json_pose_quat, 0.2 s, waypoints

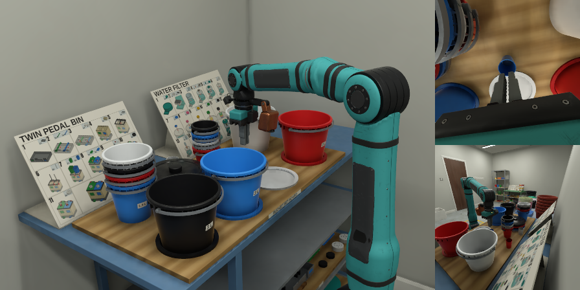R 593 -215 129, 0 0 -100, 0 -100 0, 6. Camera -248 1043 722, 56 -74 -37, -80 -59 -4
{"arm": {"position": [0.593, -0.215, 0.129], "rotation": [0.001, -1.000, 0.000, 0.001], "gripper": 0.006}}

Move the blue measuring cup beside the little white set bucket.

{"arm": {"position": [0.593, -0.214, 0.127], "gripper": 0.008}}
